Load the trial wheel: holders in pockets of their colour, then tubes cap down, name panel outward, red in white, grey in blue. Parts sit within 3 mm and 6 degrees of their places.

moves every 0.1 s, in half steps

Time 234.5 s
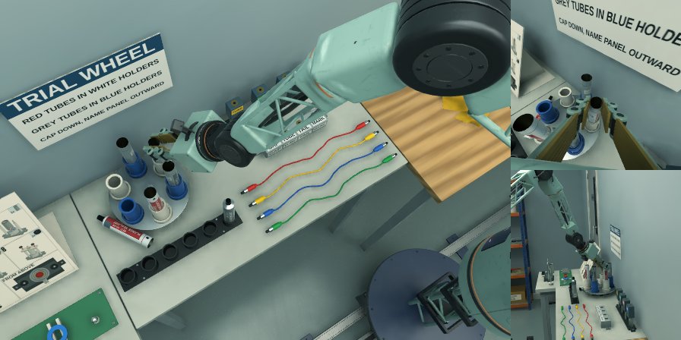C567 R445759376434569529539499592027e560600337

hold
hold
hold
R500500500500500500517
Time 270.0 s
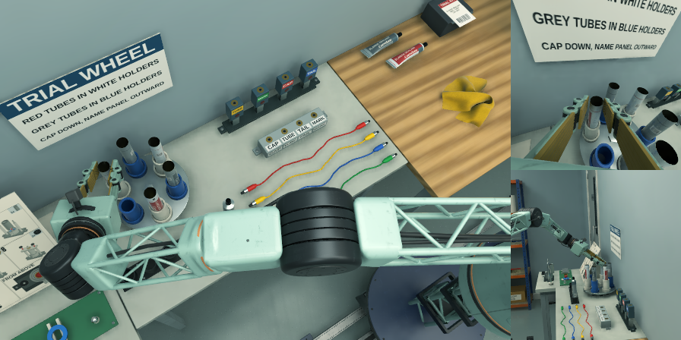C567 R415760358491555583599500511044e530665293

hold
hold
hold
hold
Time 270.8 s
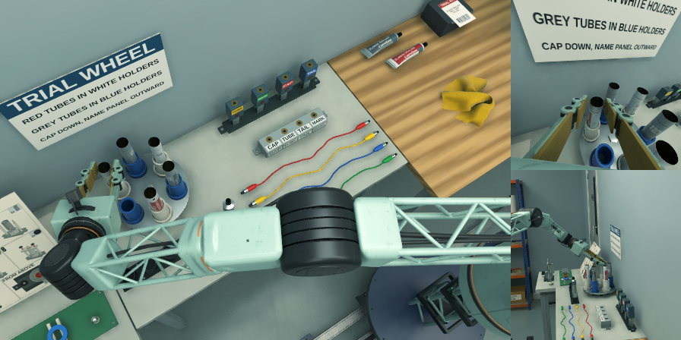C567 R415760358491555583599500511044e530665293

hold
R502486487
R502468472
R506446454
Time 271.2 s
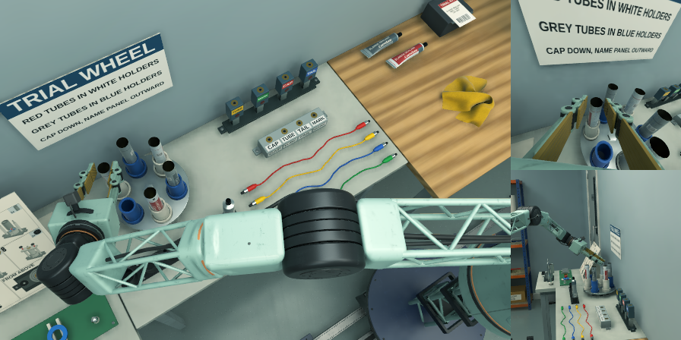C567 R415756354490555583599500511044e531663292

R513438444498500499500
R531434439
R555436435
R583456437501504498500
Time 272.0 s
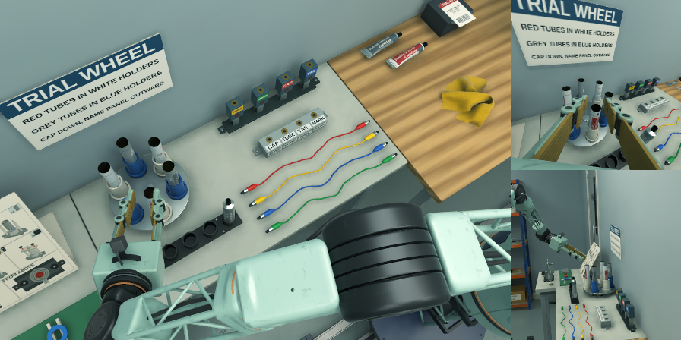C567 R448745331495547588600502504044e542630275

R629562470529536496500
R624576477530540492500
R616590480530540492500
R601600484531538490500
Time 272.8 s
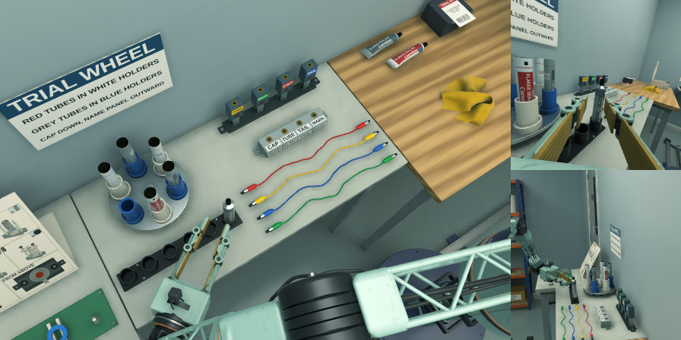C567 R485781324536514592593500464044e533679264

R515568501509510495500
R505534503505504498500
R502514501
hold
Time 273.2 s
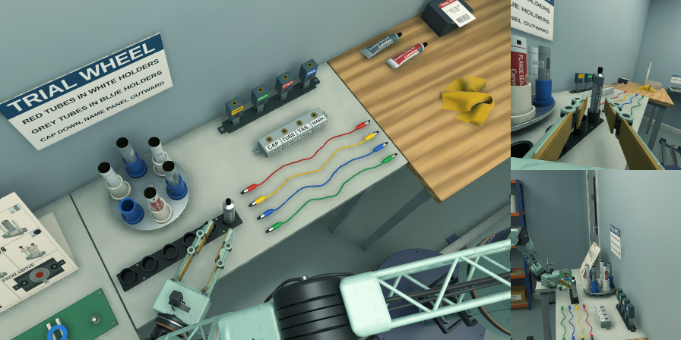C567 R486788324539510592592500461044e532694265

hold
R501502503
R507506514
R514512531497500501500
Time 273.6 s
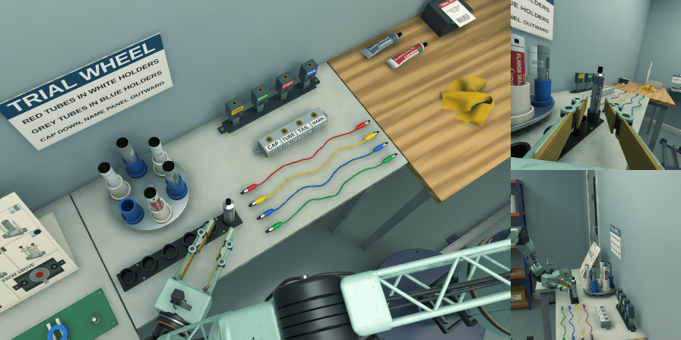C567 R487789326538510592592500461044e532693266

R521518550
R525522559
R521518550
R513512533
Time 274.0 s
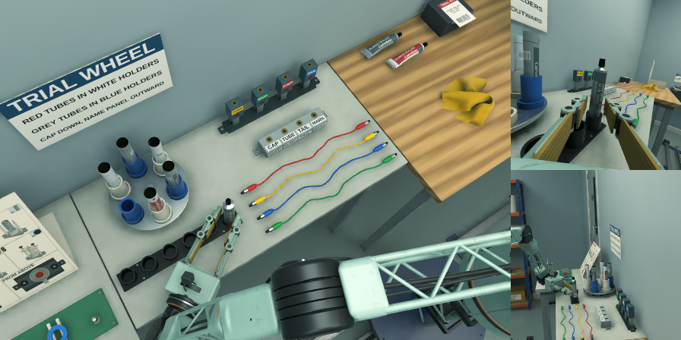C567 R491793337538510592592500461044e531691272

R505504513
hold
R500500500
R500500500500500500484
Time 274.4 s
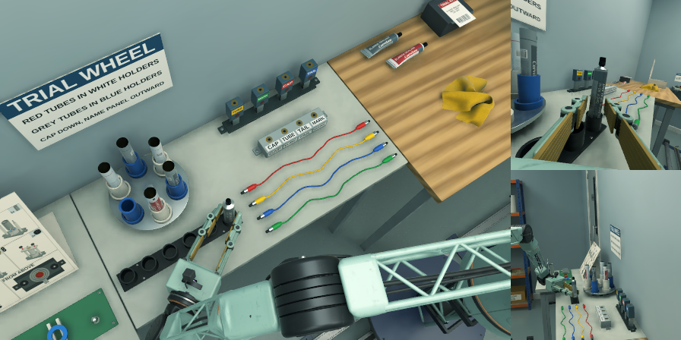C567 R491793338539511592592500461044e531691273

hold
hold
hold
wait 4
R500482500
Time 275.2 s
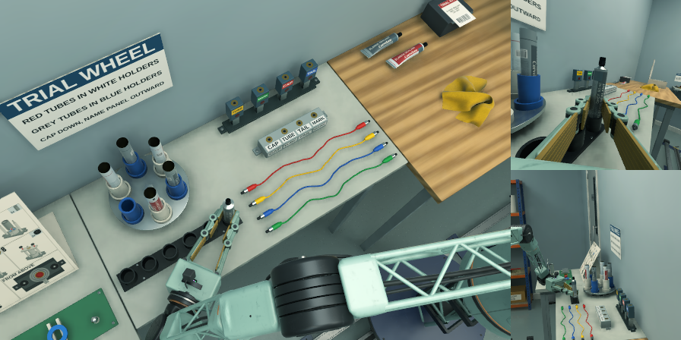C567 R491793338539511592592500461029e531691273

R500460500
R500434500502500505500
R497422496507500514500
R487412490516496536500
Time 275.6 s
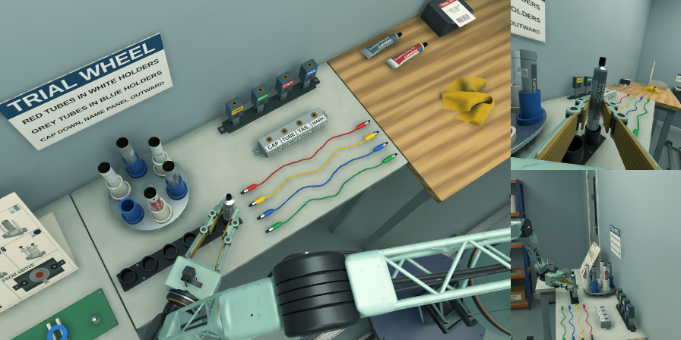C567 R491781338537511592592505462029e531679273

R475412482527492559500
R462424473532488577500
R452438471532486582500
R445450467529484584500
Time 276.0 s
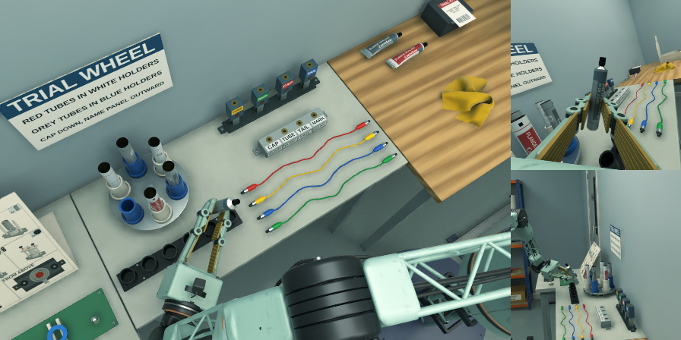C567 R484766333525508597580555475029e534666267

R443458466526484585500
R440464467522482588500
R437470470518480588500
R434472471515478589500
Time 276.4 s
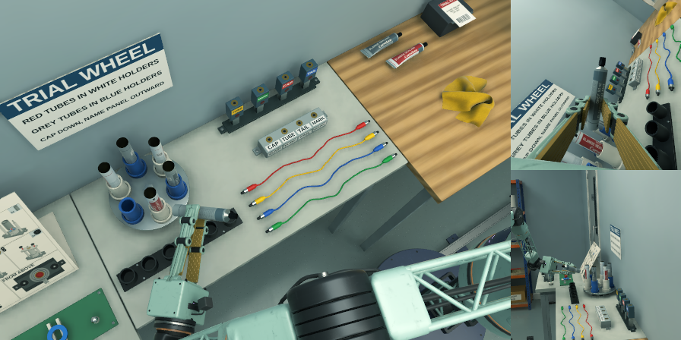C567 R472758326511503599533594493029e535664261

R431476474513476590500
R428482479509474593500
R426484483505474593500
R426486489500472593500
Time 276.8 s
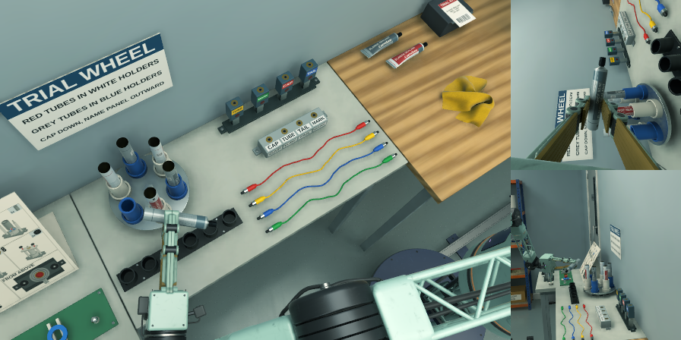C567 R458753322495498600468595500029e536665258

R425488495497470591500
R424492506493470590500
R423494517489470588500
R424496535487468584500
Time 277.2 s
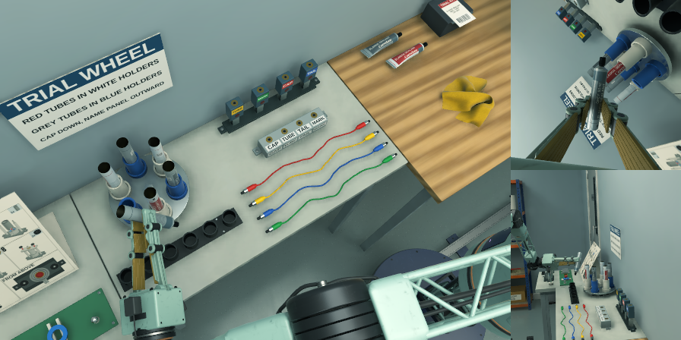C567 R442751322480494598419557487029e535668260

R425498551485468584500
R433500566485472570500
R444502571486476553500
R464506558491482533500
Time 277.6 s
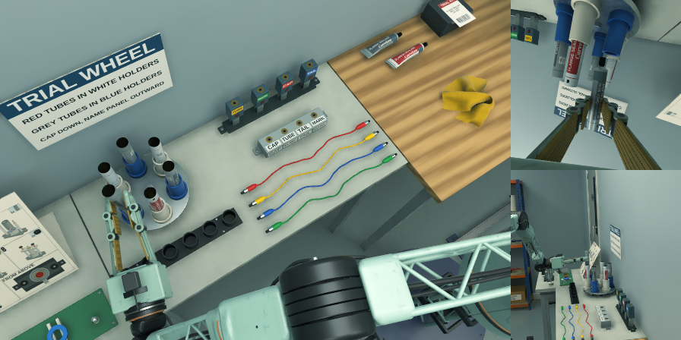C567 R429750334468490594406508468029e532670270

R481512535495488515500
R494512513497494505500
R500506504
hold
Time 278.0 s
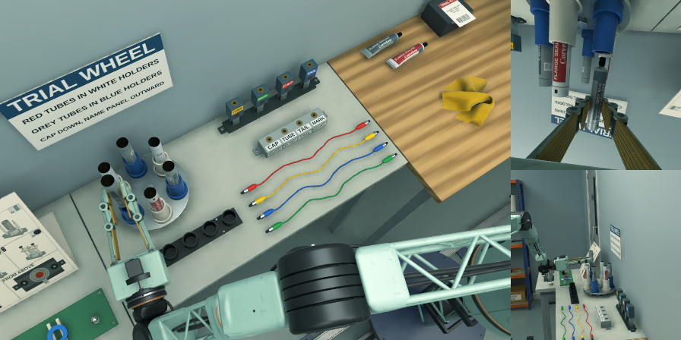C567 R426752339464489593407499464029e532671274

hold
hold
R500514500501498498500
R502528501501496498500
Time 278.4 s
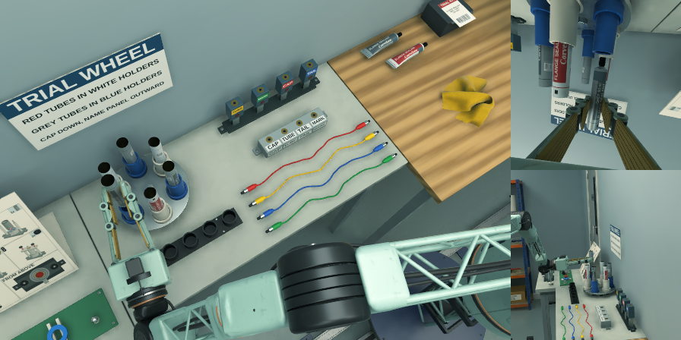C567 R426753339463490592407500463029e532671274

R502540501
R500544500502496501500
R500552500
R500554500
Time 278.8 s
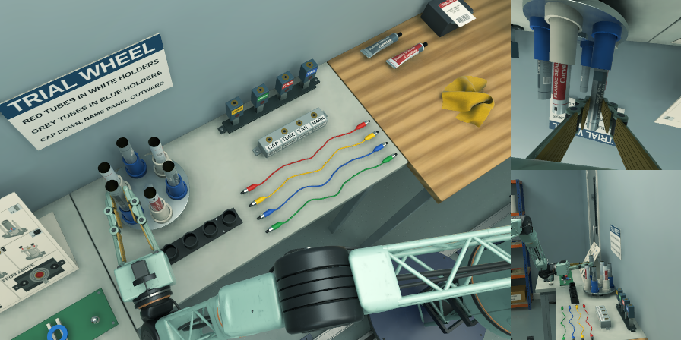C567 R426762339461489591408500461029e531678274

R500552500
R500550500
R500540500
R500526500
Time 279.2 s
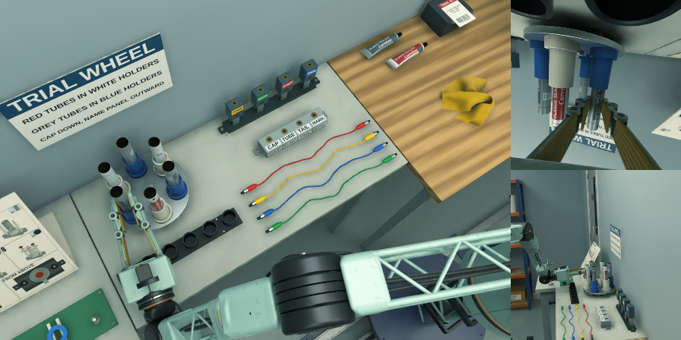C567 R426772339461489592408500461029e530688274

R500512500
hold
hold
R500500500498500499515
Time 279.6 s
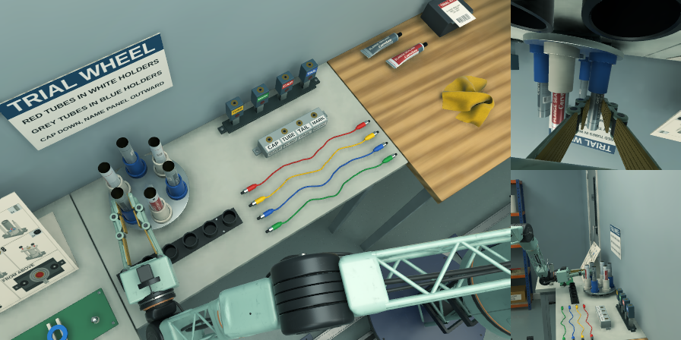C567 R426773339461489591408500461029e530689274

hold
hold
hold
hold
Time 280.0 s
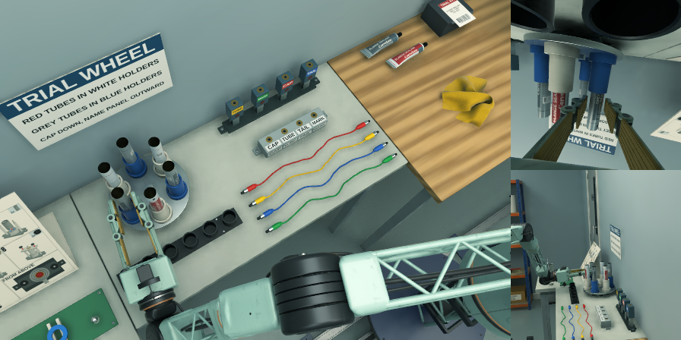C567 R426773339461489591408500461044e530689274

hold
hold
hold
hold
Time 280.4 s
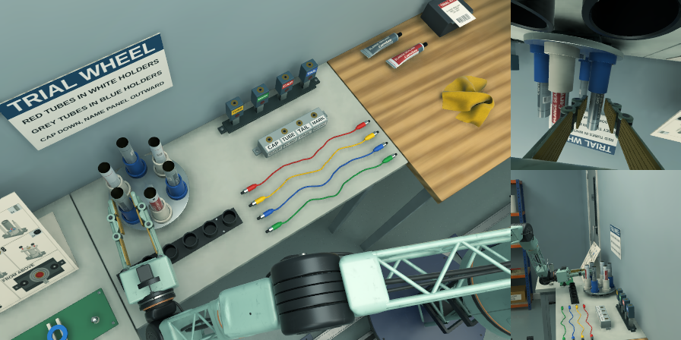C567 R426773339461489591408500461044e530689274

hold
R507496486
R514492471
R519486456
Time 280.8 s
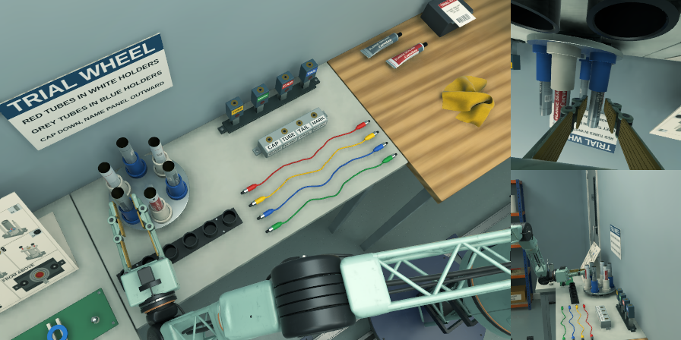C567 R428772336461489591408500460044e531687272

R521480450500502500503
R526462439
R529442430500502500507
R531418424
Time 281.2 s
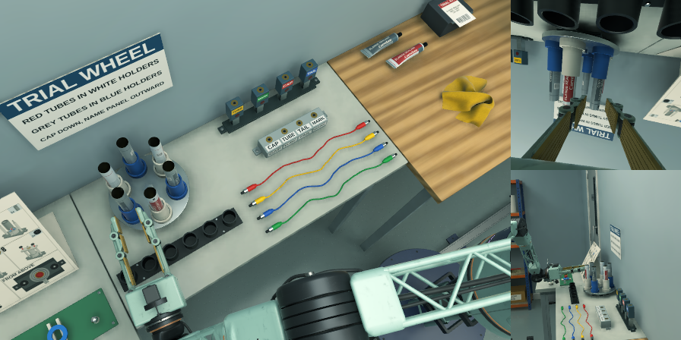C567 R433766324460489591408501460051e533678263

R530402428499504502503
R526398441499504502500
R519406456
R511430472
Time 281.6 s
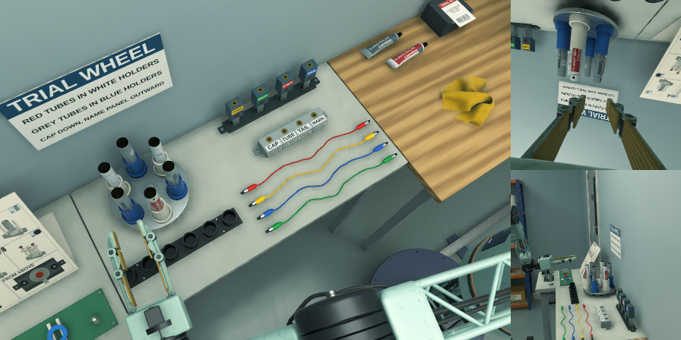C567 R438746312459490591409500459054e538659255

R507456481
R502482490
hold
R500500500
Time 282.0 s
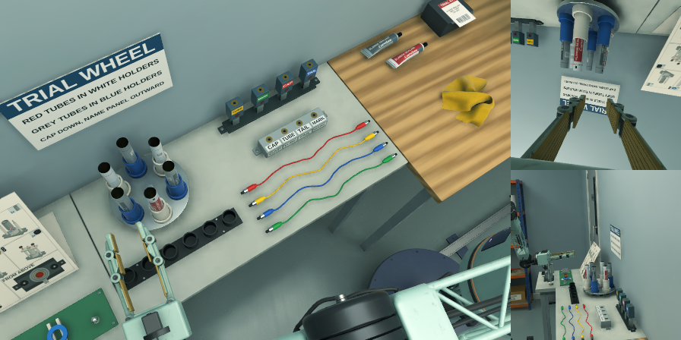C567 R439741309461490591408500461054e540655253

hold
hold
hold
hold
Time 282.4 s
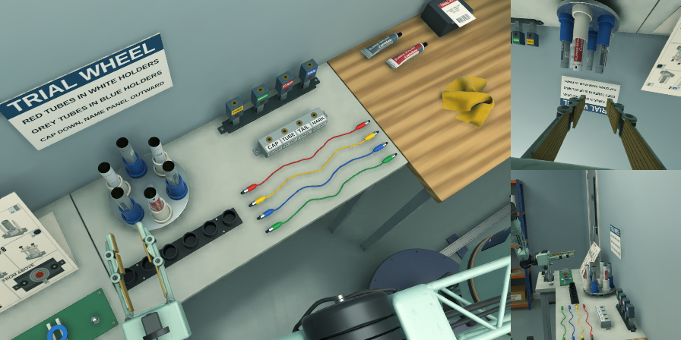C567 R439741309461489592408500461054e539655253

hold
hold
hold
hold
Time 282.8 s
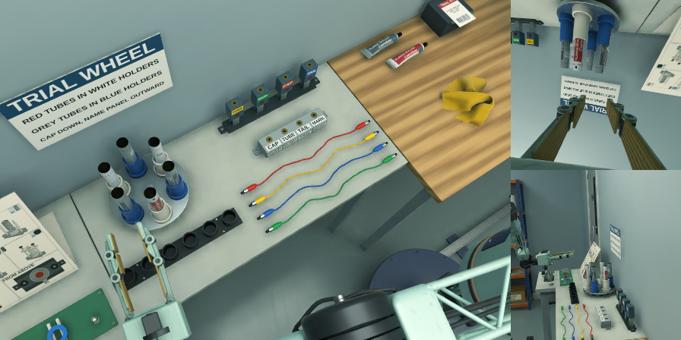C567 R439741309461489592408500461054e539655253

hold
hold
hold
hold
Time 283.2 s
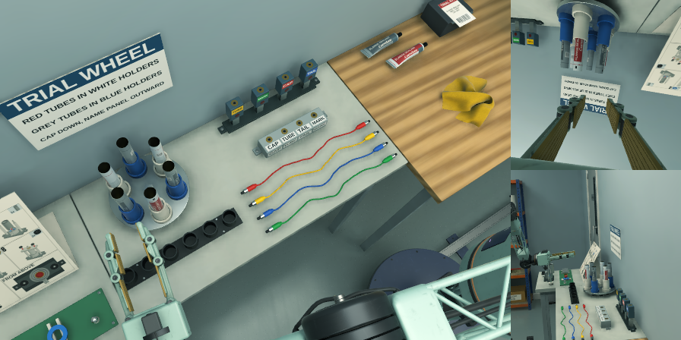C567 R439741309461489592408500461054e539655253

done
